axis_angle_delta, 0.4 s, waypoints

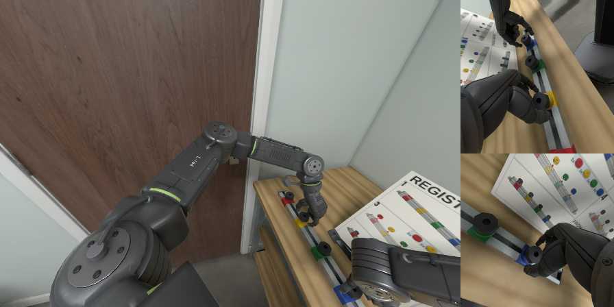R 420 -64 53, -15 11 -98, 78 -60 -19, 29, tips 13 11 104, 13 68 105, 5 36 62, -8 34 55, -18 34 48. L 527 107 54, 5 19 -98, 28 94 19, 29, tips 13 -10 104, 13 -68 105, 6 -36 62, -8 -33 54, -18 -34 49. Base. Camera 117 64 548, 57 59 -57, 71 -70 0

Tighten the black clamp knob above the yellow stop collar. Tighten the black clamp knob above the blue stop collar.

right position: -0.2 0.0 0.1; rotation: 0.00 0.01 1.00 59.2; gripper: 2.9; thumb: 0.0 0.0 0.1; index: 0.0 0.0 0.0; middle: 0.0 0.0 0.0; ring: 0.0 0.0 0.0; little: 0.0 0.0 0.0
left position: 0.1 0.0 0.1; rotation: 0.00 0.00 1.00 59.1; gripper: 2.9; thumb: 0.0 0.0 0.0; index: 0.0 -0.1 0.0; middle: 0.0 0.0 0.1; ring: 0.0 -0.1 0.1; little: 0.1 0.1 0.1
base: 0.0 0.0 0.0
